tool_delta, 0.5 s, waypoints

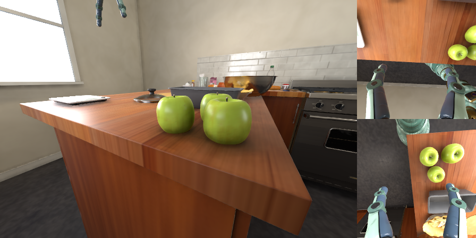R 138 -132 198, 0 100 0, -87 0 50, 83, tips 0 -50 96, 0 49 97. L -167 -147 366, 0 100 0, 87 0 -50, 83, tips 0 50 96, 0 -49 97. Camera 1008, 0 29 96, 100 0 0

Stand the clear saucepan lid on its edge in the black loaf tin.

R500499501 L529488507503508496481t500487500i500512500
